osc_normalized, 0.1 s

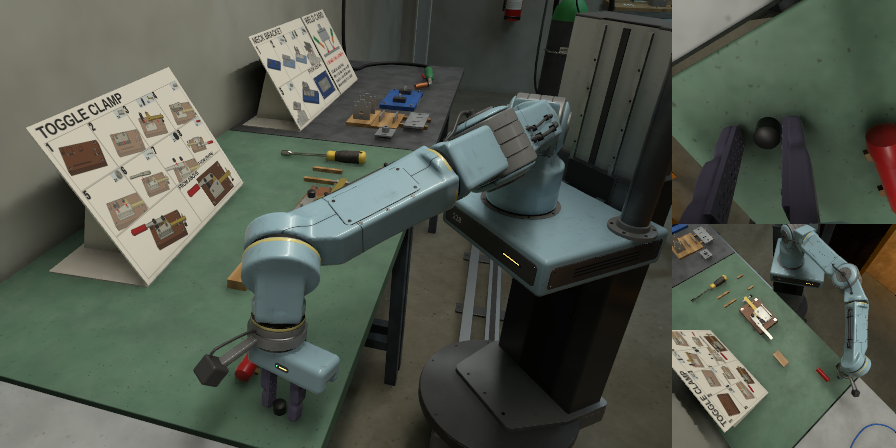R 718 324 865, 14 9 -99, 58 -81 0, 28. Base. Camera 823 767 1363, -34 -80 -49, -92 39 1

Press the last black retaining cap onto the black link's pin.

[-0.001, 0.003, -0.003, 0.000, 0.000, 0.000, 0.24, 0.000, 0.000, 0.000]
